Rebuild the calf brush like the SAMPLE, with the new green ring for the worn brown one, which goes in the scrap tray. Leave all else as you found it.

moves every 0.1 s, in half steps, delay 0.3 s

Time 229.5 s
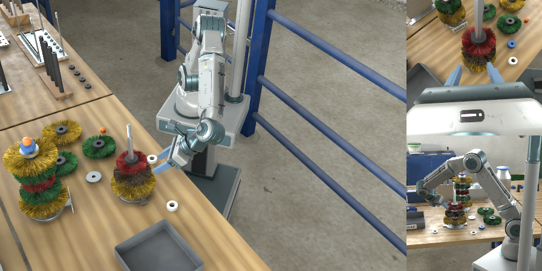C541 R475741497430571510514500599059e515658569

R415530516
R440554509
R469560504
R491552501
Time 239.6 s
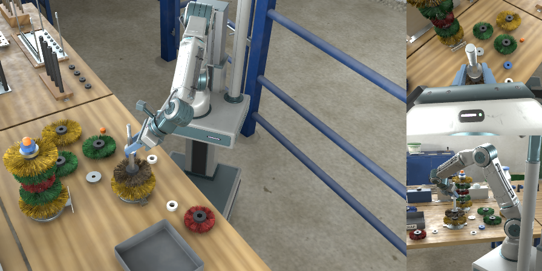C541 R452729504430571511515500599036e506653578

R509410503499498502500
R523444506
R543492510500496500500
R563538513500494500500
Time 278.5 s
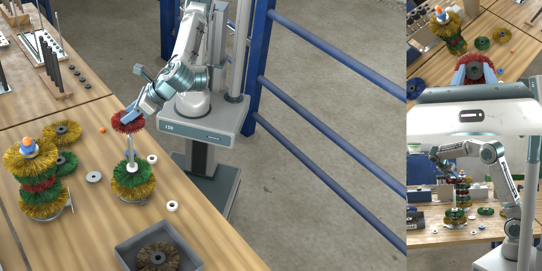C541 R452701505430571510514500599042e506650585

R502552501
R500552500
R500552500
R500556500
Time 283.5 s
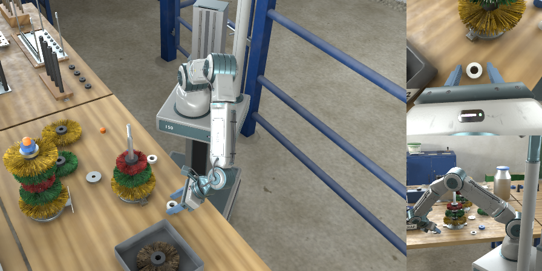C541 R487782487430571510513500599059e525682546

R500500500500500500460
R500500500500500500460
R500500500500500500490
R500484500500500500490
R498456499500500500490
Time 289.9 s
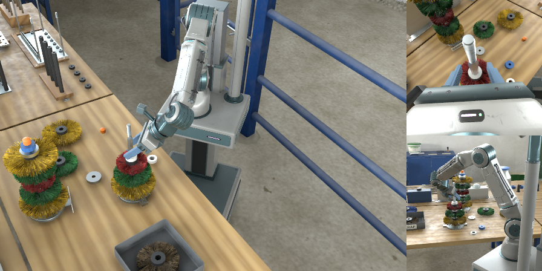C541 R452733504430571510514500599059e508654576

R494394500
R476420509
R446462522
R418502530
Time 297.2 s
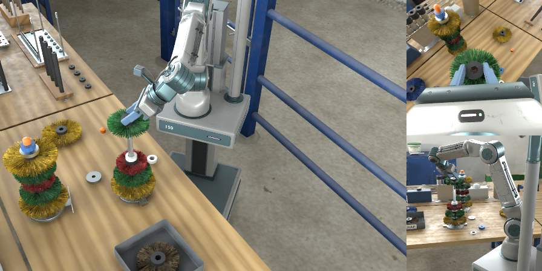C541 R452704505430571511515500599042e505650585

R500552500
R500552500
R500554500
R500560500e509510480
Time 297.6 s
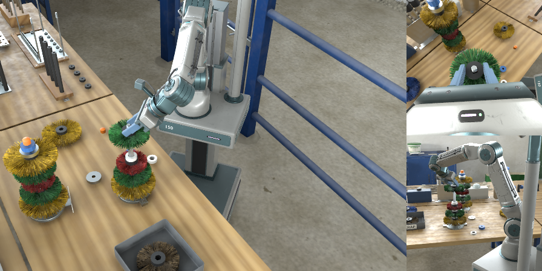C541 R452715505430571511515500599042e505651583

R500562500
R502550501
R500534500
hold
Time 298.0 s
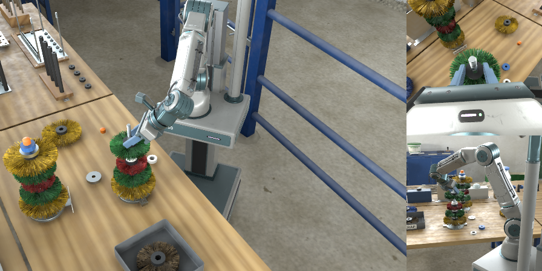C541 R452727505430571511515500599042e506652579

R500504500
hold
hold
R500500500
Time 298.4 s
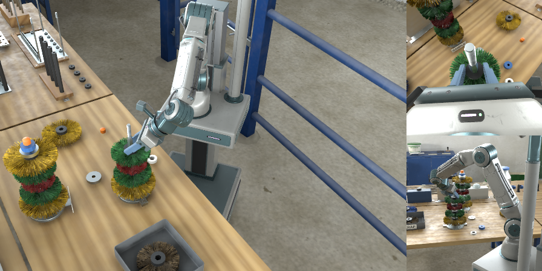C541 R452733505430571511515500599042e507654576

hold
hold
hold
R500500500500500500517
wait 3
R500488500
R503460499
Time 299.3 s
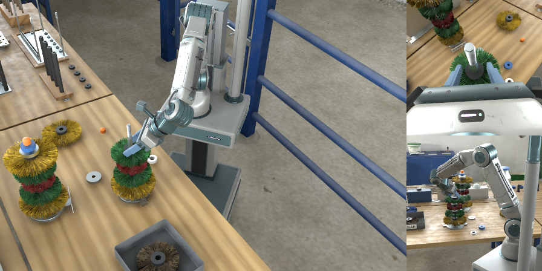C541 R452733505430571511515500599059e507654576

R516436497
R546432494500502500500
R574450493500504500500
R590480501502504501500
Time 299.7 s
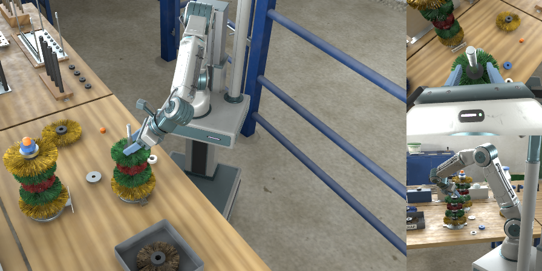C541 R453729504430571511515500599059e506653578

R587516517502504501500
R570556536500504500500
R555582550500504500500
R544592557500504500500
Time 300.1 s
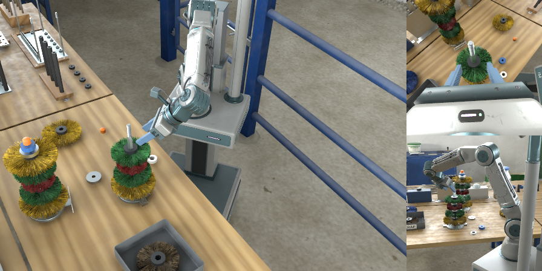C541 R466719504430571512517500599059e510652580

R537592559500504500500
R526594561500504500500
R509594566501506498500
R492592569
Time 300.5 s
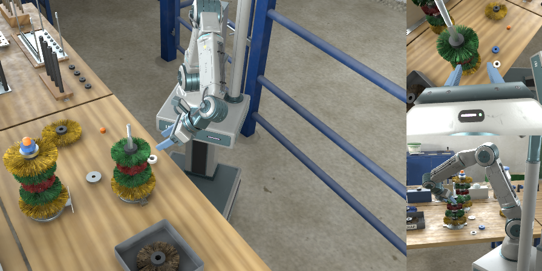C541 R479734513430571514520500598059e513651582

R475588570501504498500
R459584571500504500500
R452574566500504500500
R458560556500504500500
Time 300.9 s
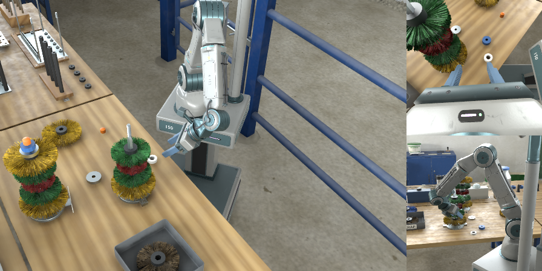C541 R482754526431571516523500597059e515652580

R470544540
R485522518
R494504504
hold
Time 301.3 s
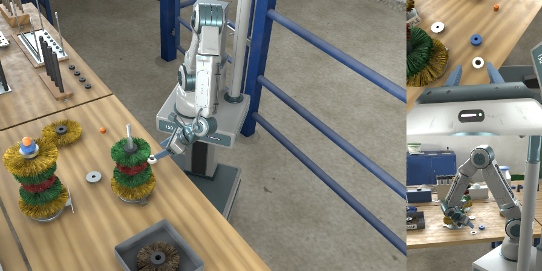C541 R473770540431570518526500597059e515654576

hold
R479522506
R463544511
R468550508
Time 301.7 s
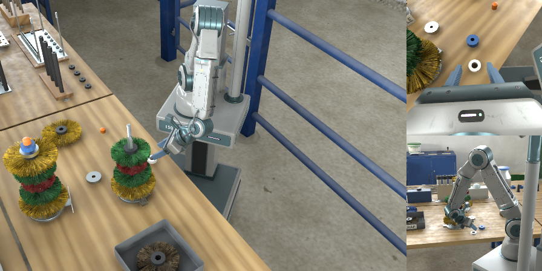C541 R471773542431570518526500597059e514655575

R484540503e510524465
R495524503e509516480
Re504504493
hold
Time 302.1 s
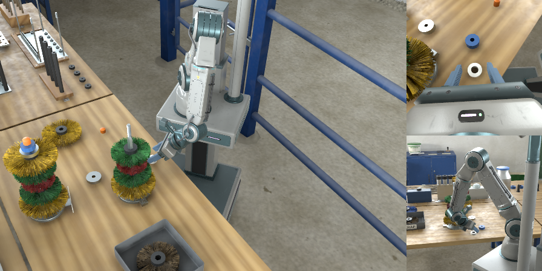C541 R465780543431570518526500597059e514659569

hold
R500500500501500498460
R500500500501500498460
R500500500500500500460
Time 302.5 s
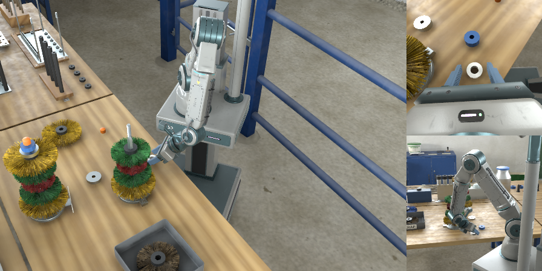C541 R465783544431570518526500597059e515661566

R500500500500500500490
R500494500500500500490
R498470499500500500490
R499442497
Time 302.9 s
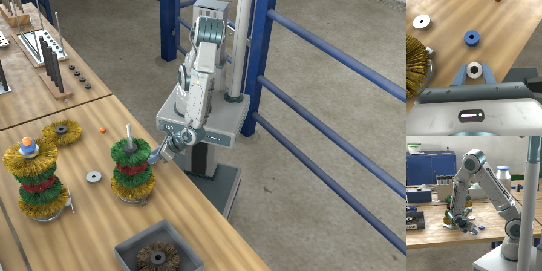C541 R465783544432571518526500597036e515661566

R498416493
R497402489500498500500
R496396482
R492394478499496502500
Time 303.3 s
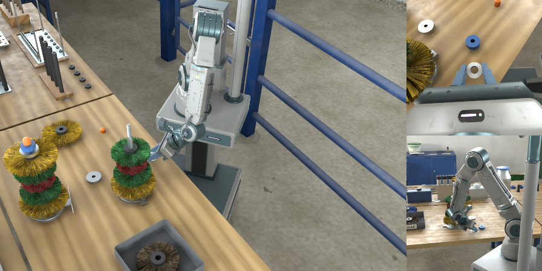C541 R465777543432571518526500597036e513657572

R491394476499496502500
R493394477500496500500
R492396474502496501500
R491398472
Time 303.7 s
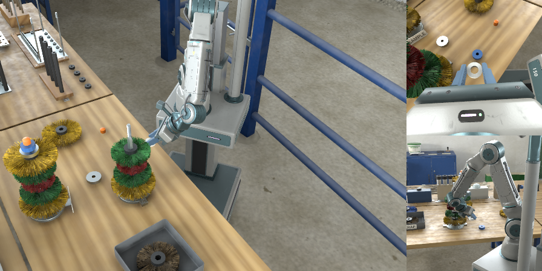C541 R464755540432571517524500597036e509648589

R488400466499496502500
R486402459
R485406451500496500500
R482412441500496500500
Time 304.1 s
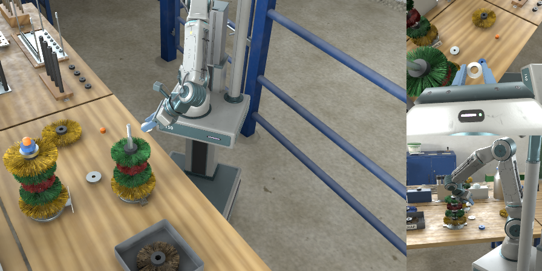C541 R462733535431571515521500598036e506645600

R479418432500496500500
R476424427499496502500
R475434422499496502500
R476448427499496502500
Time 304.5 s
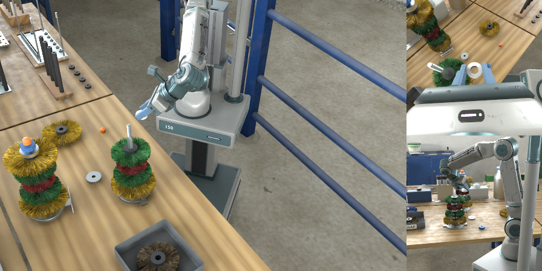C541 R459713525431571513519500598036e506645601

R482482441500496500500
R487516462
R494534481
R498538493
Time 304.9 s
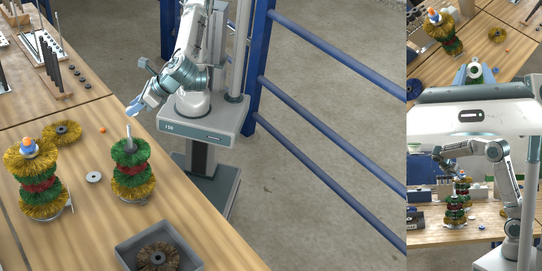C541 R454699510430571511516500599036e506648590

R500532500
R499524502
R500514500
hold
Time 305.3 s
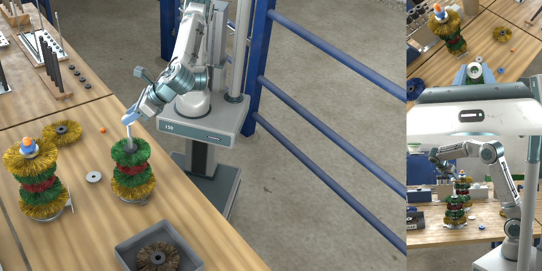C541 R452704505430571511515500599036e506650584

hold
hold
R500524500
R500550500e510504491
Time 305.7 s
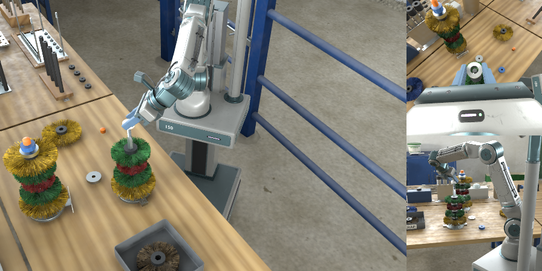C541 R452707505430571511515500599036e506650584

R500574500
R500582500
R499574502
R500554500
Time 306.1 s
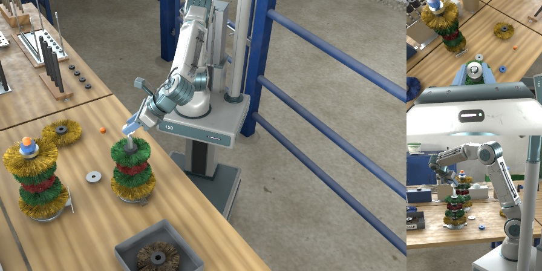C541 R452714505430571511515500599036e506651583

R502536501
R500524500
R500512500
hold
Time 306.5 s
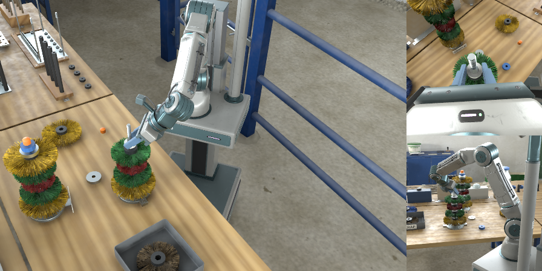C541 R452728505430571511515500599036e507653578

hold
R500500500
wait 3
R500500500500500500523
hold
hold
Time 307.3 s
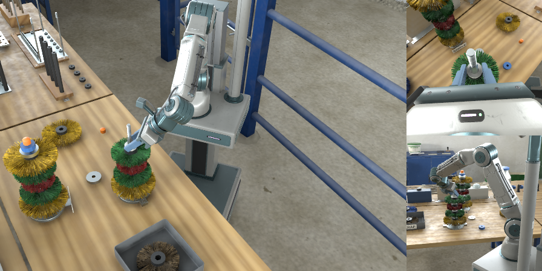C541 R452730505430571511515500599036e507653577

hold
R500498500
R500476500
R500444500
R500414500
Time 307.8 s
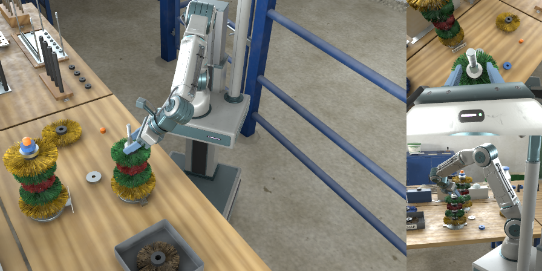C541 R452730505430571511515500599059e507653577

R498398499
R496392501
R494398504
R478430520500502500500
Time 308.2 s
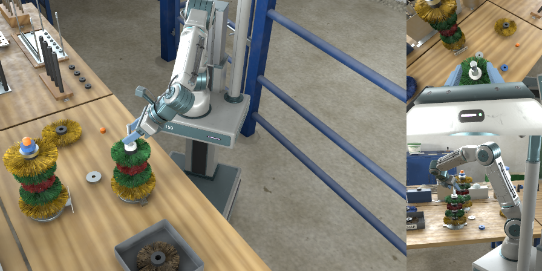C541 R453717504430571510515500599059e507651581

R456470538500504500500
R435508556500506500500
R427532566500506500500
R424546569500506500500
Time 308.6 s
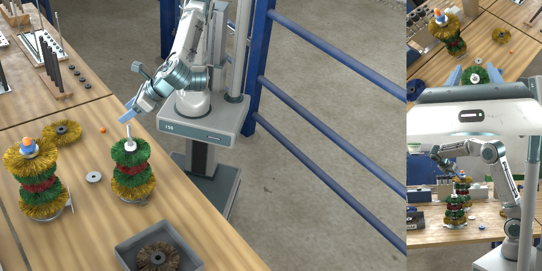C541 R450699507431571511516500599059e506649586

R424550569500508500500
R427556566500508500500
R430558565500508500500
R432564564500506500500
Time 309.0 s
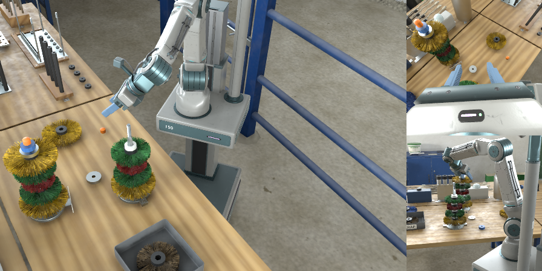C541 R434706521431571514520500598059e502647594

R433568562500506500500
R435570561500506500500
R436572559500508500500
R436572559500508500500
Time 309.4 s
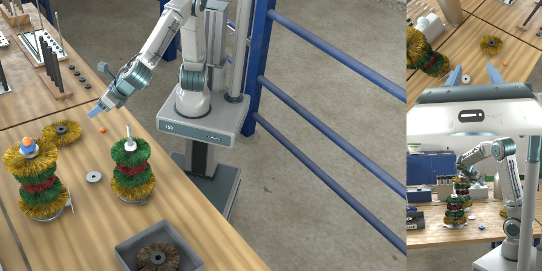C541 R419719535432571518525500597059e499646596

R436572559500506500500
R436570559500506500500
R436572559500508500500
R436572559500508500500
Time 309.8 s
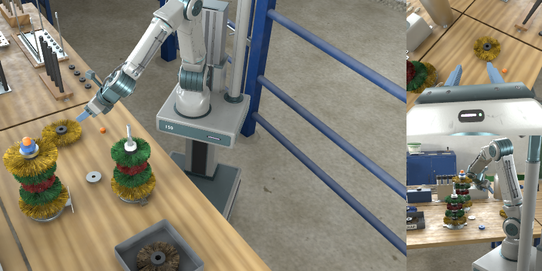C541 R405734547433571522531500595059e495647592

R436572559500506500500e465530448
R438572559499506502500
R439570557499506502500
R445562551500506500500
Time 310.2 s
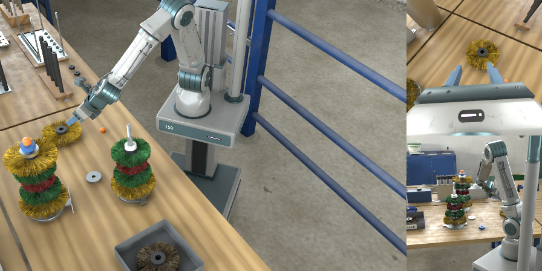C541 R392750560434571525535500594059e488652584

R454550542500506500500
R475530525
hold
R500500500
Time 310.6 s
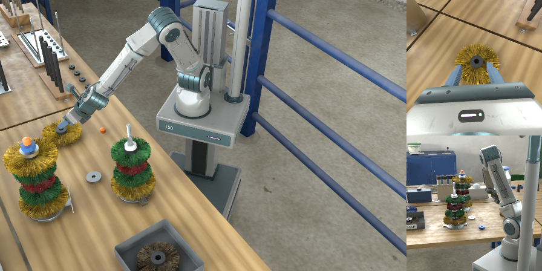C541 R379764571435571528540500592059e479660573

hold
hold
R500498500
R492506504
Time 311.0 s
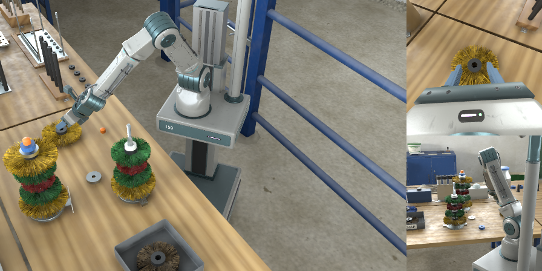C541 R377766573435571529540500591059e476663570

R475528511
R465544516
R475546513
R489536507
R497518501
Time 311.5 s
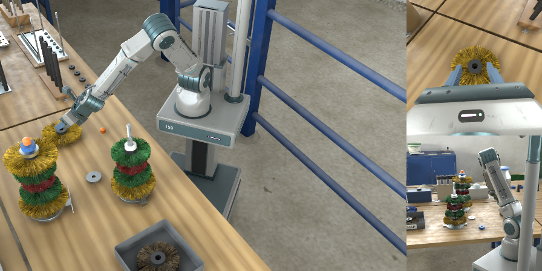C541 R375768574435571529540500592059e474665568

hold
R500500500
hold
R501500498500500500460
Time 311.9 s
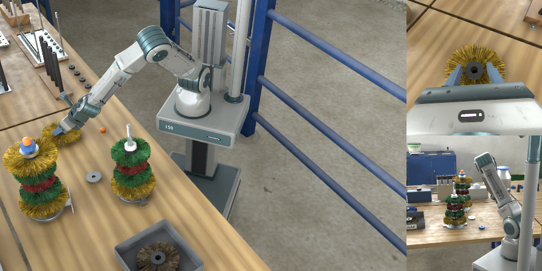C541 R372776576435571529540500591059e470671562

R500498500500500500460
R500500500500500500460
R500500500500500500490
R501488498500500500490
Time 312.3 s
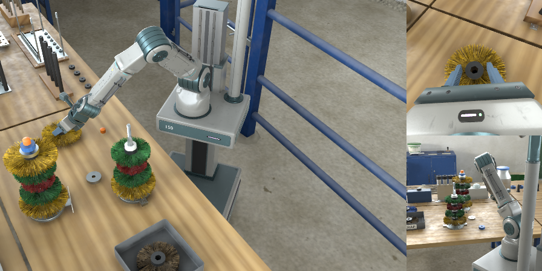C541 R372776576435571529540500591050e470671562

R501458496500500500490
R508430490
R523414470498496499500
R536412449500494500500
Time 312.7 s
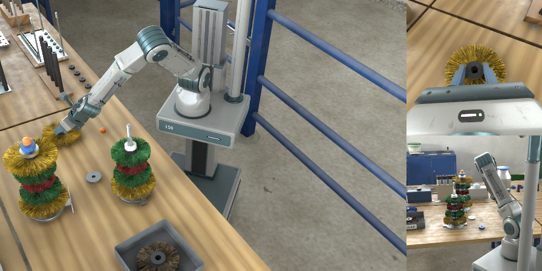C541 R372775576435571529540500592042e470671563

R545416435500494500500
R549424430500494500500
R551426429500494500500
R551426429500494500500
